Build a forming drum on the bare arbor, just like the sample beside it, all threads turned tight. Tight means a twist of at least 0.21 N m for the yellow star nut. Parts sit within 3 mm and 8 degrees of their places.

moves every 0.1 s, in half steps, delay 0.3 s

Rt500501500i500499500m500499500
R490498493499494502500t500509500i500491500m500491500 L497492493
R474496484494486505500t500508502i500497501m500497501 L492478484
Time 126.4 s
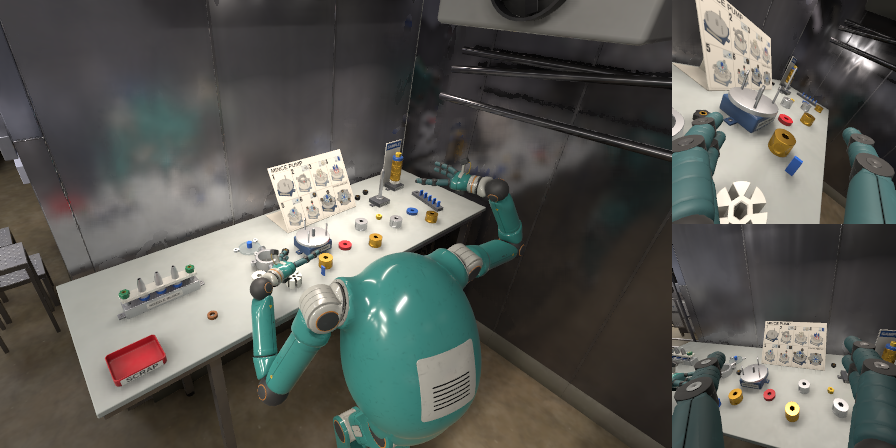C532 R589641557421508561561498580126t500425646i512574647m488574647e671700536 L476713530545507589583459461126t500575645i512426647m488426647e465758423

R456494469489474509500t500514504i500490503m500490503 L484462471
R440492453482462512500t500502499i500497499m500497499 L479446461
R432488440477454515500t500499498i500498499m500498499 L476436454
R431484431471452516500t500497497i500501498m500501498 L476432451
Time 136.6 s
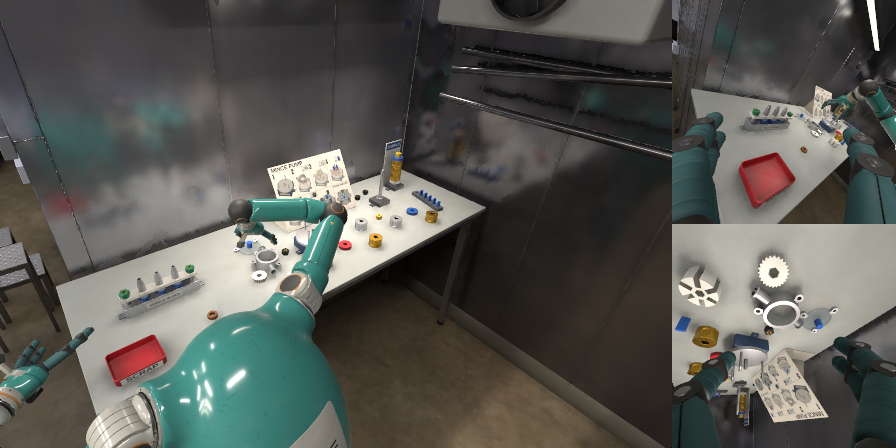C532 R439697529506581558403490524108t500437645i512562646m488562646e506663517 L349683399504507600591459499126t500575645i512426647m488426647e368743309

R499562502
R499576502
R498582499
R498576499
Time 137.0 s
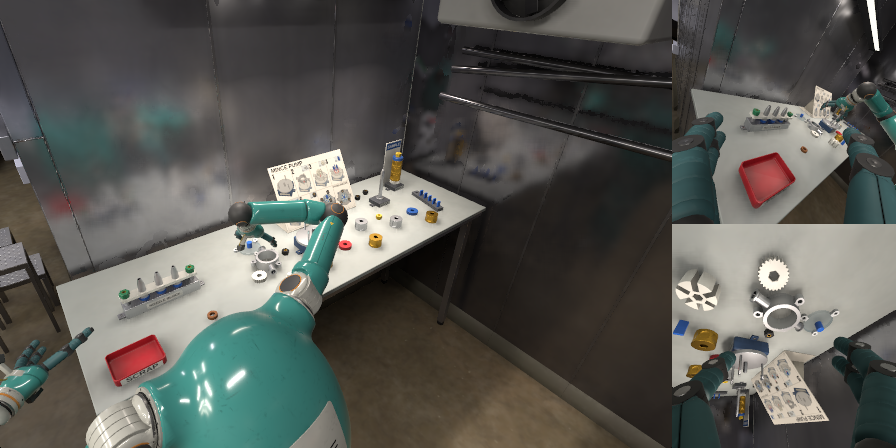C532 R438702529507581558403490524108t500437645i512562646m488562646e506665517 L349683399504507600591459499126t500575645i512426647m488426647e368743309

R499564502
R499552502
R500536500
R500524500
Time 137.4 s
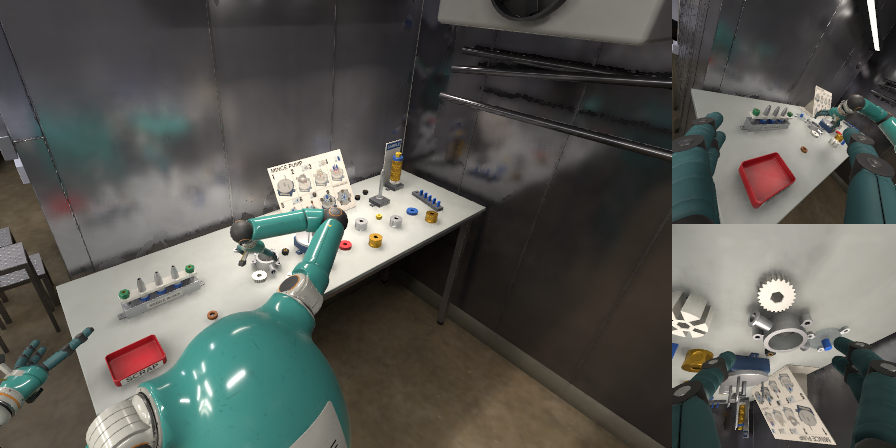C532 R438719529507581558403490524108t500437645i512562646m488562646e506670518 L349683399504507600591459499126t500575645i512426647m488426647e368743309

R500512500
hold
hold
hold
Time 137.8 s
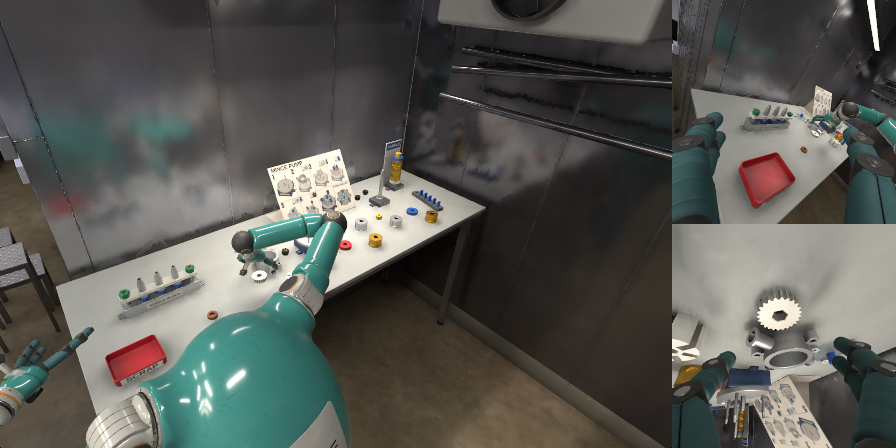C532 R438726529506581558403490524108t500437645i512562646m488562646e506672518 L349683399504507600591459499126t500575645i512426647m488426647e368743309

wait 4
R498518499t500506500i500496500m500496500
R495538497500500497500t500514500i500487500m500487500
R495548497i500487500m500487500
R495544497i500487500m500487500
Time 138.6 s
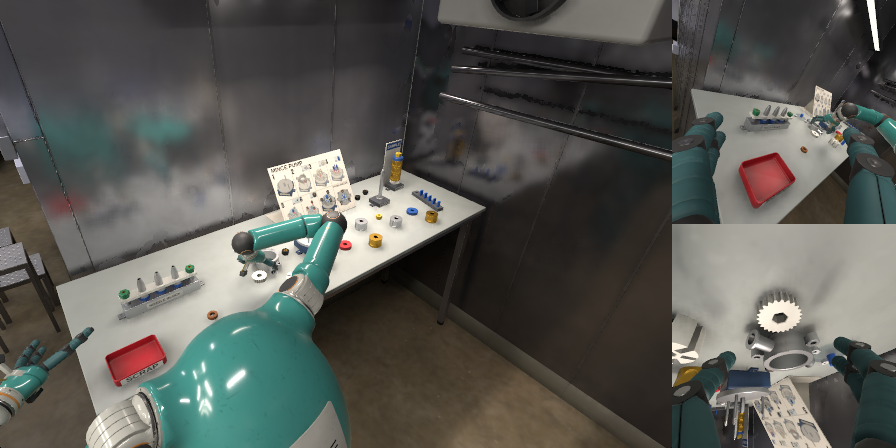C532 R438728529506581558403490524106t500438645i512561646m488561646e506673518 L349683399504507600591459499126t500575645i512426647m488426647e368743309

R497534498i500487500m500487500
R500524500t500503500i500487500m500487500
R500512500t500505500i500488500m500488500
Rt500508500i500488500m500488500
